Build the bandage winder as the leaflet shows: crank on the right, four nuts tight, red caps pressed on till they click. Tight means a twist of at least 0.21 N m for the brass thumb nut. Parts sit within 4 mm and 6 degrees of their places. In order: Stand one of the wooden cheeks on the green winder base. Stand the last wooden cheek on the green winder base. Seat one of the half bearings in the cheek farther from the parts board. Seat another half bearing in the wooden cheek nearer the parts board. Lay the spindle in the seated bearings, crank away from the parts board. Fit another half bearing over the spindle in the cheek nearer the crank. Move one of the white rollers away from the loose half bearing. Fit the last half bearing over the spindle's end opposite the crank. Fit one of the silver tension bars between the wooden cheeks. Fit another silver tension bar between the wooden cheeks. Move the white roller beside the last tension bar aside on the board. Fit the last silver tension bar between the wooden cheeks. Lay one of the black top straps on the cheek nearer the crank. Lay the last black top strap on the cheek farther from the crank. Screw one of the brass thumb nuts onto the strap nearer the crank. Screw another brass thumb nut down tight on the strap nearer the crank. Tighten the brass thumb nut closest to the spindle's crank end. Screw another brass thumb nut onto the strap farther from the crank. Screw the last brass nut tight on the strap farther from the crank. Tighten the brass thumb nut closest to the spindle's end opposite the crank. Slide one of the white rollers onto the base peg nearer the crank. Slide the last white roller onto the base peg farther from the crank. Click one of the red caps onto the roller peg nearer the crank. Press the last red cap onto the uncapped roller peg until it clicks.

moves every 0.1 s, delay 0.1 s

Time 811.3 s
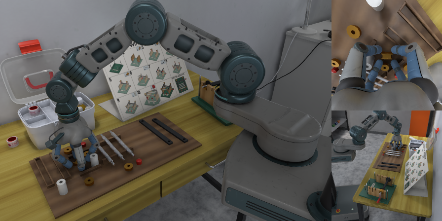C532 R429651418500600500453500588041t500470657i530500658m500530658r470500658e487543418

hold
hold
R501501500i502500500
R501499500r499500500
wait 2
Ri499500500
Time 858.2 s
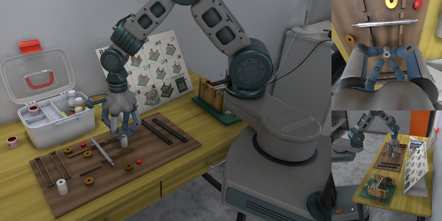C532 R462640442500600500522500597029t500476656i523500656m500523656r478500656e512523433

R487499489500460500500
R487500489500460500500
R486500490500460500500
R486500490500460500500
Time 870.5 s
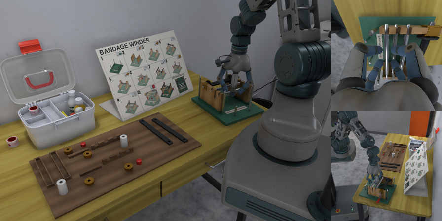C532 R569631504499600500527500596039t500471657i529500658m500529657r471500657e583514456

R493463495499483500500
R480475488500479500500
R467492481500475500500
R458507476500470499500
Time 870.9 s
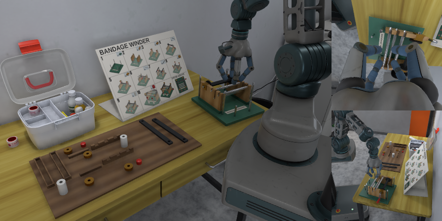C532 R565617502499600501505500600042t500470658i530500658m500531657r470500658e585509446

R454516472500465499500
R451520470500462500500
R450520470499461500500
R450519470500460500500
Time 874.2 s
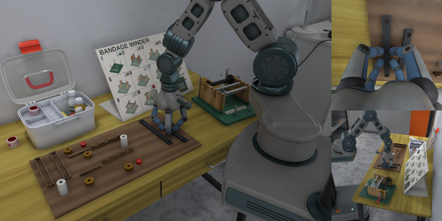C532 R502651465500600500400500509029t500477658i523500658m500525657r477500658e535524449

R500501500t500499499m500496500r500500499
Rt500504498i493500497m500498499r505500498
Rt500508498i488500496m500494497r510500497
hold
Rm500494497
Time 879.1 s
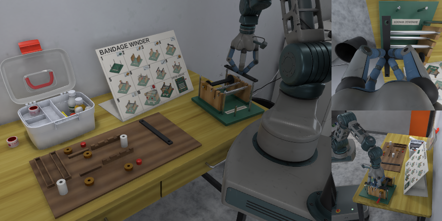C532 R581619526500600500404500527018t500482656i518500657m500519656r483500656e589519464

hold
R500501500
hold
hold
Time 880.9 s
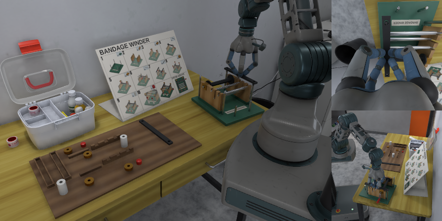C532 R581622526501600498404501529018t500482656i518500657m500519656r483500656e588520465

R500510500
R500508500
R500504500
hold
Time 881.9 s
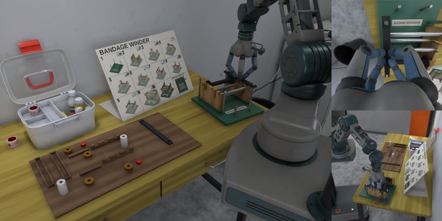C532 R581626526501600498404501529019t500481656i518500656m500519655r482500656e589522467

Rt500492502
Ri505500501r495500501
Rr499500500
hold
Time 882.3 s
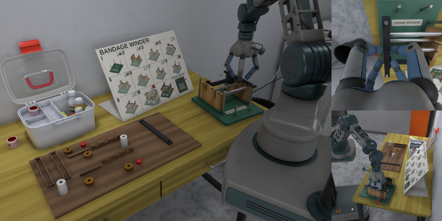C532 R581626526501600498404501529040t500470658i529500657m500530657r470500658e589522467

hold
R500490500t500499500i501500500m500501500r499500500
R499479499
R495474496500499500500
R490477493
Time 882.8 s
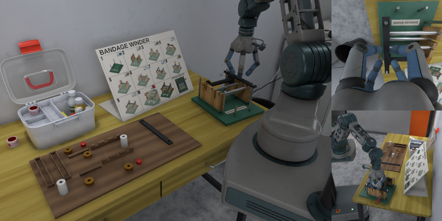C532 R580620526501600499404501529042t500470658i530500657m500530657r470500657e589520465

R479490486500499500500
R469502478500498500500
R458509471500497500500
R452511467
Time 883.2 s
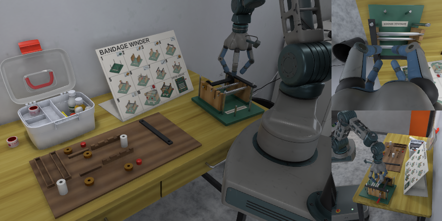C532 R570617519501600499404501526042t500469658i530500657m500531657r470500658e586516459

R450512464500497500500
R450512464500497501500
R450511464500497501500e479498491
R449511464500496500500e477500492
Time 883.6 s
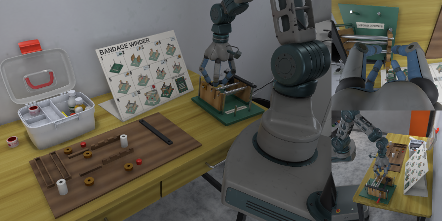C532 R548622504500600500403500522042t500469658i530500657m500531657r470500658e576513454

R450512464500496500500
R449512464500497501500
R450512464499497501500
R450512464499496500500
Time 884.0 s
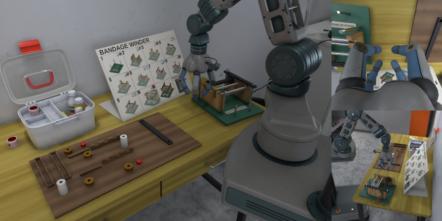C532 R526627488500600500402500517042t500469658i530500657m500531657r470500658e565513451

R450512465500497500500
R449511465500497501500
R451511465500497501500
R454512467
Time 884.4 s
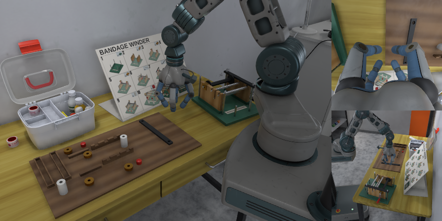C532 R504633473500600500401500513042t500469658i530500657m500531657r470500658e550515448

R462516473500498500500
R472519480
R485519489e481514500
R494516496
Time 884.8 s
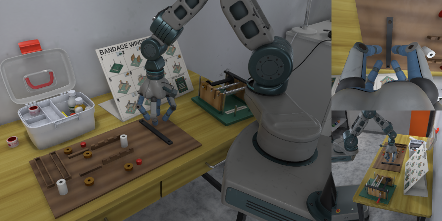C532 R490640462501600500401501511042t500469658i530500657m500531657r470500658e534520445

R500510500
hold
hold
hold
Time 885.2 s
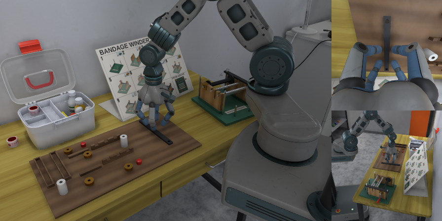C532 R489644462501600500401501511042t500469658i530500657m500531657r470500658e531523446

hold
R500506500500501500500
R500512500
R500514500
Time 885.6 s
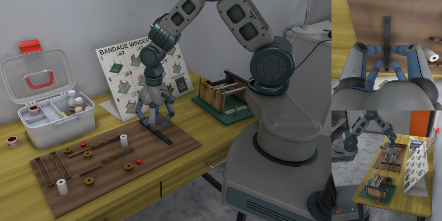C532 R489645462500600500401500511042t500469658i530500657m500531657r470500658e531523446

R500512500
R500511500
R500509500
R500505500
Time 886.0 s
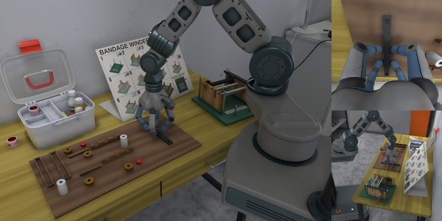C532 R489650462500600500401500511042t500469658i530500657m500531657r470500658e528526447

hold
R500500500
hold
Rt500506500i495500500m500495500r505500500
hold
Rt500506500i495500500r505500500
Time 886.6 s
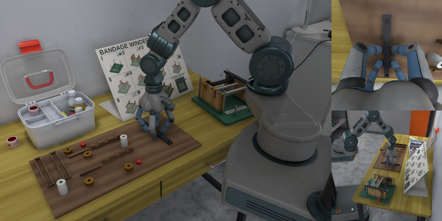C532 R489651462500600500401500511040t500471658i530500657m500530657r470500658e527527447

Rt500506500i495500500m500495500r505500500
Rt500506500i495500500m500495500r505500500
Rt500506500i495500500r505500500
Rt500500499i501500500m500501500r505500500
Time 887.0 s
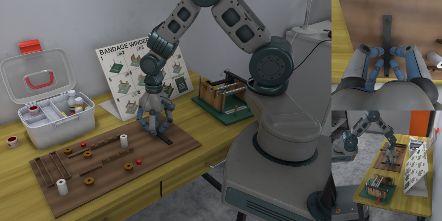C532 R489651462500600500401500511028t500477658i524500658m500525657r476500658e527527447

Rt500505498i494500498m500495498r505500498
Rt500507496i491500495m500491496r507500496
Ri490500496
Rt500505498
Rt500503499r505500498
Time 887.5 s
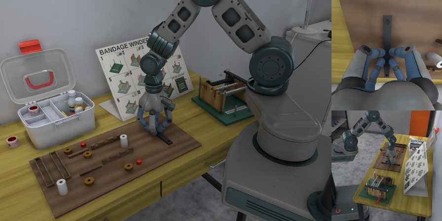C532 R489651462500600500401500511018t500482656i520500656m500520656r482500656e527527447

Rt500504499i494500498m500494498r505500498
Rt500505498i492500497m500493497r506500497
R500498500t500506497i491500496m500492496r508500496
R500495500
R500492500t500507496i489500494m500490495r510500495
R501490500t500508497i488500494m500489495r511500495
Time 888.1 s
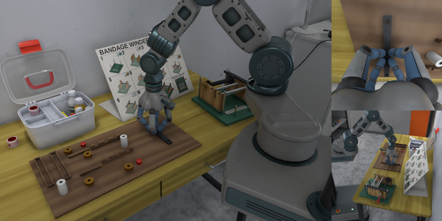C532 R489650462500600500401500511017t500483656i519500656m500519656r482500655e528526447

R501487501500501500500t500509496i487500493m500487494r512500494
R504485503i485500492m500486493r513500493
R511485509500501500500
R521486516500501500500
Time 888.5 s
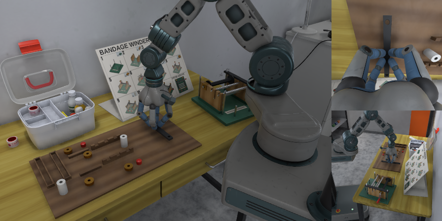C532 R490645463500600500401500512017t500483656i519500656m500519656r482500656e531523446

R531484524500502500500
R538481531500503500500
R542480534500504500500
R544480535500504500500
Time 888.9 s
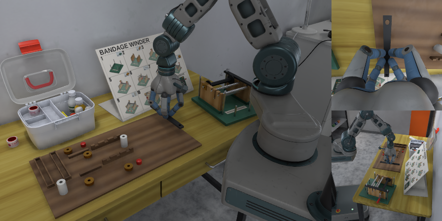C532 R500639470500600500401500515017t500483656i519500656m500519656r482500656e543518449

R544480535500504500500
R544479534500504499500
R543479534500504499500
R543479535500504499500e532498503
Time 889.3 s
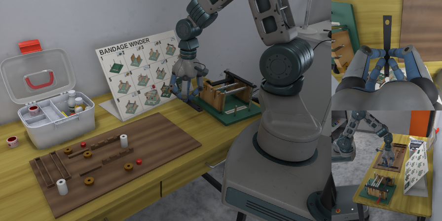C532 R521629487500600500402500521017t500483656i519500656m500519656r482500656e559514451

R542480534500503500500
R540481531500503500500
R533485526
R525489521
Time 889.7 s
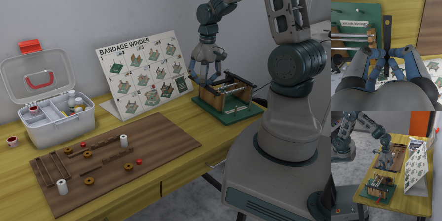C532 R539620501499600500403500526017t500483656i519500656m500519656r482500656e572513452

R517498514500501499500
R509506507
R503506503
R501502501501500500500
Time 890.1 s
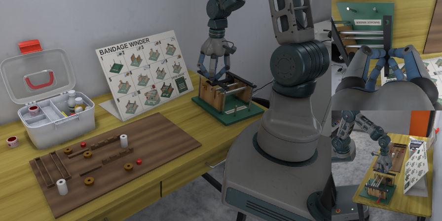C532 R547618508500600499404500527017t500483656i519500656m500519656r482500656e575514455

hold
hold
hold
hold
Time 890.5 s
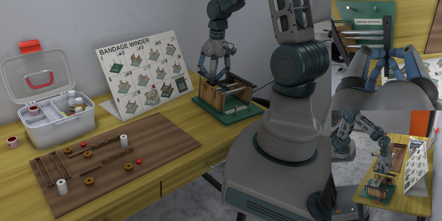C532 R548619508500600500404500527017t500483656i519500656m500519656r482500656e575514455

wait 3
R500502500
R500504500
R500504500499500501500
hold
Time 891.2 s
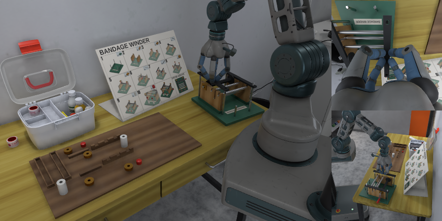C532 R547620508500600500404500527017t500483656i519500656m500519656r482500656e575514455

R501500500500500500500
hold
hold
hold
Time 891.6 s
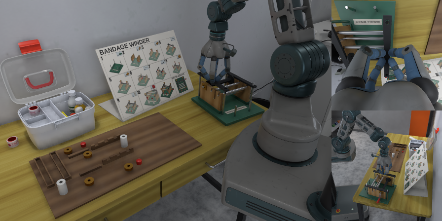C532 R548620508500600500404500527017t500483656i519500656m500519656r482500656e575514455

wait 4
R500501501
R499503501
R499504500500499500500
R500503500
hold
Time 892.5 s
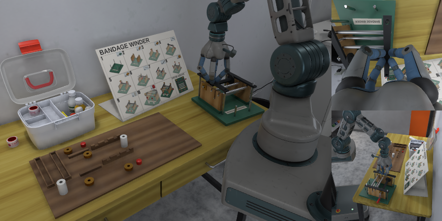C532 R547621508500600499404500526017t500483656i519500656m500519656r482500656e575515456

hold
hold
R500505500
R500510500
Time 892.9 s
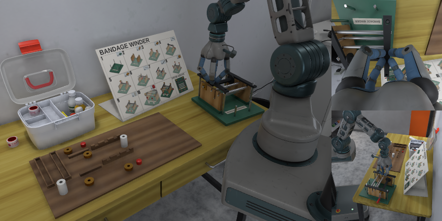C532 R548622508500600500403500526017t500483656i519500656m500519656r482500656e575515456

R500510500
R500507499
R500507499
hold
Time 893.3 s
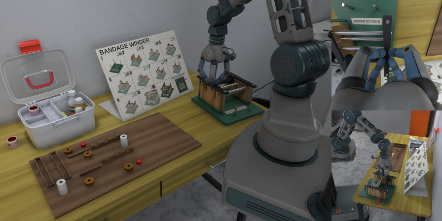C532 R548624508500600500403500526017t500483656i519500656m500519656r482500656e574516458

hold
R500503499
R500499499
hold
R500499499
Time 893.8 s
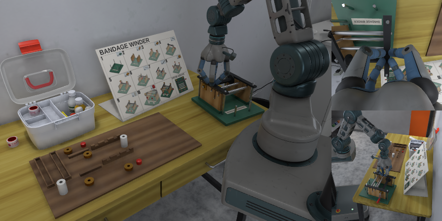C532 R548624508500600499403500526017t500483656i519500656m500519656r482500656e574515457

R500501499
R500502500
R500502500
hold
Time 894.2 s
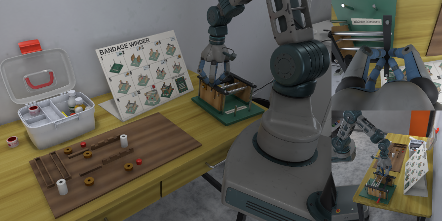C532 R548624508499600500403500526017t500483656i519500656m500519656r482500655e574515457

hold
hold
R500499500
R499497501
hold
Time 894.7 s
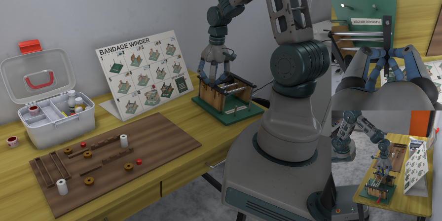C532 R548624508499600500403499526017t500483656i519500656m500519656r482500655e574515457

R499499500
R499501500
R499503500
R499503500
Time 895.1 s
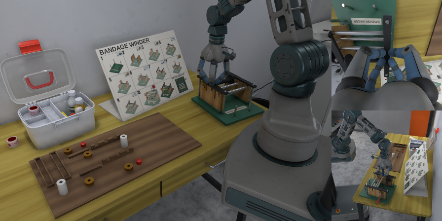C532 R547624508500600500404500526017t500483656i519500656m500519656r482500655e574515457

hold
hold
R500499500
R501497501
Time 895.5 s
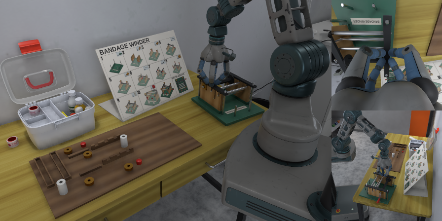C532 R547624508500600500404500526017t500483656i519500656m500519656r482500655e574516457

hold
R501499501
R501502501
R501503500
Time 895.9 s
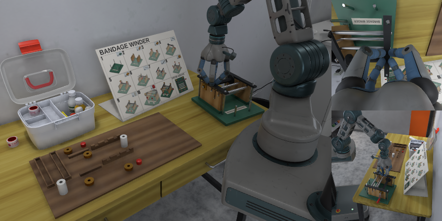C532 R548624508500600500403500526017t500483656i519500656m500519656r482500655e574515457

hold
R500501500
hold
hold
R500502500
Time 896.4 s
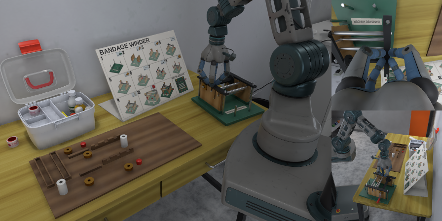C532 R548625508500600499404500526017t500483656i519500656m500519656r482500655e574516458

R500504500
R500504500
hold
hold
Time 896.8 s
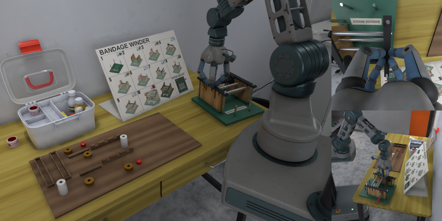C532 R548626508500600499404500526017t500483656i519500656m500519656r482500655e574516458

R500501500500500500500t500509495i486500493
Rt500504497i491500495m500492495r508500496
Rt500495500i502500500m500502500r497500500
Rt500488501i509500501m500510501r489500501
Rt500487502i511500502m500511502r487500502
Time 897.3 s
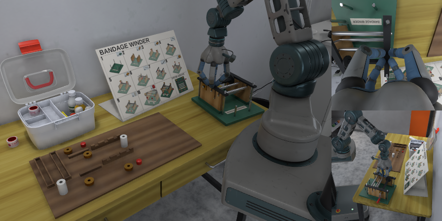C532 R548626508500600499404500527019t500481656i519500656m500519655r482500655e574516458

Rt500492501r490500502
Ri504500501m500504501r496500501
hold
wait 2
R500490500t500501500i496500499m500497499r503500499
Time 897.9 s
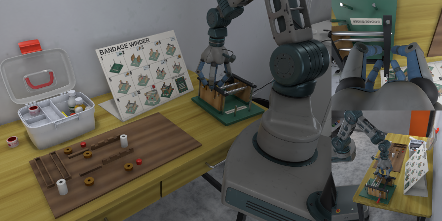C532 R548626508500600499404500526040t500470657i529500658m500529657r471500657e574516458

R500482499t500504498i491500497m500492497r507500497
R497482496t500501500i497500499m500497499r502500500
R492489490500499500500t500503499i495500498m500495498r505500498
R483497480500498500500t500499502i505500502m500504502r497500502
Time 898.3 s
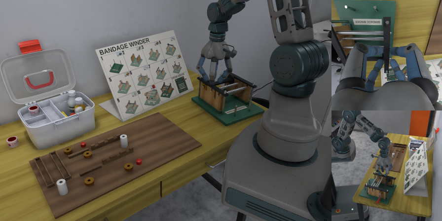C532 R547621508500600500404500526033t500473656i524500656m500525656r475500656e575514455

R476504470500497500500t500499501
R469508462500497500500
R464509456499496500500e486497487
R462510453499496500500i501500500e484498487
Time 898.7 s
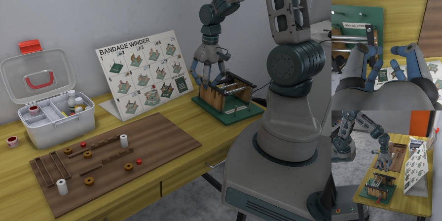C532 R538621496499600500403500523037t500472658i528500658m500528657r473500657e571512450

R462510453500495500500e481499487
R462510453500495500500
R462510453500495500500
R462510453500495500500
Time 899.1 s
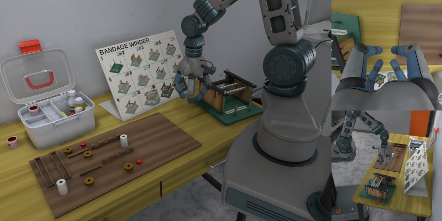C532 R521626476500600500401500516037t500472657i529500658m500528658r472500657e563511444

R462510453499494500500
R463510453499494500500
R462510454500494501500
R462510453500495501500
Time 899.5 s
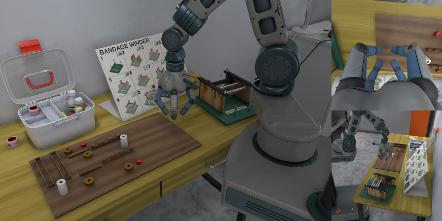C532 R505630456500600500400501508037t500472657i529500658m500528658r472500657e550512439

R462510453500495500500
R462510453500495500500e466510482
R462510453499495500500
R464510455499496501500
